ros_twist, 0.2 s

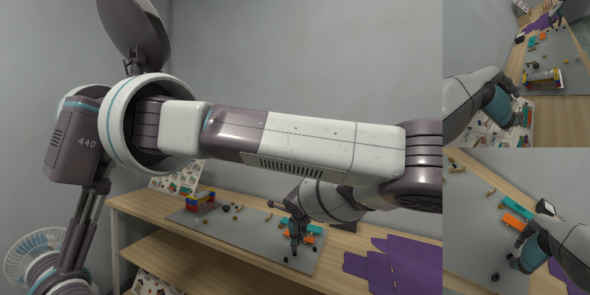R 577 -333 57, 0 1 -100, 99 16 0, 14, tips 21 34 153, 23 82 154, 9 55 93. L 591 466 246, 0 1 -100, -65 76 0, 40, tips 22 -28 153, 30 -88 155, 6 -88 154. Camera -242 -659 550, 73 67 -14, 68 -73 4

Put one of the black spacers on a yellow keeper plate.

right_twist: {linear: {x: -0.002, y: 0.001, z: -0.016}, angular: {x: 0.00, y: 0.00, z: 0.00}}
right_gripper: {position: 0.014}
right_thumb: {thumb_x: 0.000, thumb_y: 0.000, thumb_z: 0.000}
right_index: {index_x: 0.000, index_y: 0.000, index_z: 0.000}
right_middle: {middle_x: 0.000, middle_y: 0.000, middle_z: 0.000}
left_twist: {linear: {x: 0.000, y: 0.000, z: 0.000}, angular: {x: 0.00, y: 0.00, z: 0.00}}
left_gripper: {position: 0.040}
left_thumb: {thumb_x: 0.000, thumb_y: 0.000, thumb_z: 0.000}
left_index: {index_x: 0.000, index_y: 0.000, index_z: 0.000}
left_middle: {middle_x: 0.000, middle_y: 0.000, middle_z: 0.000}
